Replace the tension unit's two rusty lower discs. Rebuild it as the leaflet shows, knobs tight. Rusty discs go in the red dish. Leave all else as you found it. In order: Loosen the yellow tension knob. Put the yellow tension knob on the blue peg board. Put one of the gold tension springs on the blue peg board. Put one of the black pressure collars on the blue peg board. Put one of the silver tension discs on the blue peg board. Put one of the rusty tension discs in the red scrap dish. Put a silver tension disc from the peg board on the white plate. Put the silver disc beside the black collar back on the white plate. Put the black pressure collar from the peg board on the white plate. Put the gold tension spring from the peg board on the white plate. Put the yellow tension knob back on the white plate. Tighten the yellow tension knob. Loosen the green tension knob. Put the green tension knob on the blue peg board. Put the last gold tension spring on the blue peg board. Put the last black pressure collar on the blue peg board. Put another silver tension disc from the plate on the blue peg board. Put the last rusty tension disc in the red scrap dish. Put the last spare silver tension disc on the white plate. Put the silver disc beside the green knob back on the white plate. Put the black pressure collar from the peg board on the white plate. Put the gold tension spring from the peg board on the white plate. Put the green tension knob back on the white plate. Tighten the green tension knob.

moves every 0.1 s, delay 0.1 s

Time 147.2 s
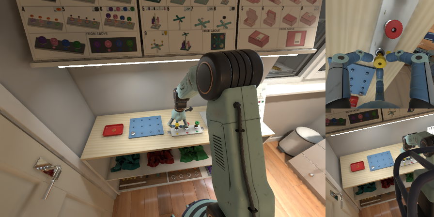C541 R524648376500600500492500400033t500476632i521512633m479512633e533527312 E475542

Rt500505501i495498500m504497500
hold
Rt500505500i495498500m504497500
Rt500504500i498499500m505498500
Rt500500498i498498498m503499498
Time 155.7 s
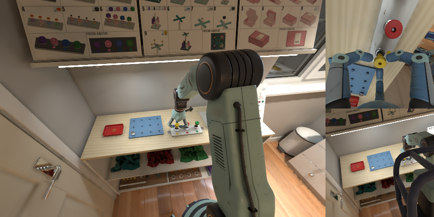C541 R524648376500600500492500400033t500475633i521512632m478512632e533527312 E475542

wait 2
Rt500506500i496498500m504498500
hold
Ri496498500m504498500
Rt500503500i496498500m504498500
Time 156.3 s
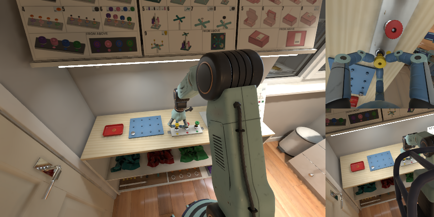C541 R524648376500600500492500400027t500480633i519511632m481511633e533527312 E475542

Rt500499500i499500500m501500500
Rt500501498i497498498m503498498
Rt500504496i493496495m507496495
Rt500506496i491495494m509495494
R500500500500511500500
R500499500500532500500
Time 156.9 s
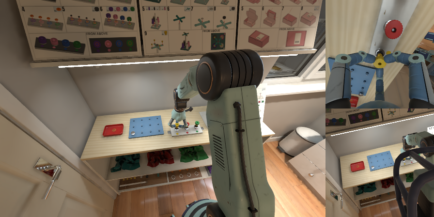C541 R524648376500600500490500400022t500481632i517509632m483510632e533527312 E475542

R500499500500547500500m508495495
R500499500500552501500
R500499500500552501500
R500500500499552500500
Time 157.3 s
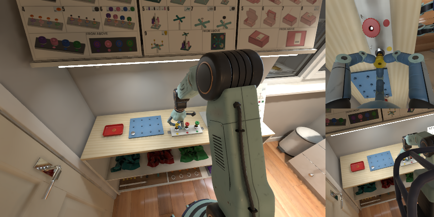C541 R524648376499600501429500429022t500481632i517508632m483510632e533527312 E475542

R500500500499552500500
R500499501500552501500
R500499501500552501500
R500500500499551500500
